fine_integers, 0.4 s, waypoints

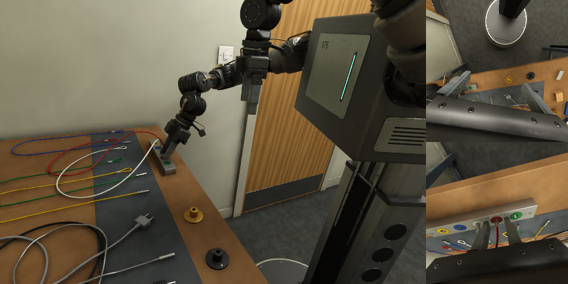R 562 -198 842, 45 21 -87, -42 91 0, 32. L 316 -33 1100, 0 0 -100, 0 100 0, 110. Base. Camera 440 576 1268, -6 -90 -43, -100 3 8
56211,-19793,84165,-5571,25657,1527,3170,31578,-3310,109972,14,-31411,-4,11000,0,0,0

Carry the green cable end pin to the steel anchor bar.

52885,-17693,85643,-5822,26591,1315,3170,31539,-3336,109988,14,-31416,-3,11000,-3,-1,-11
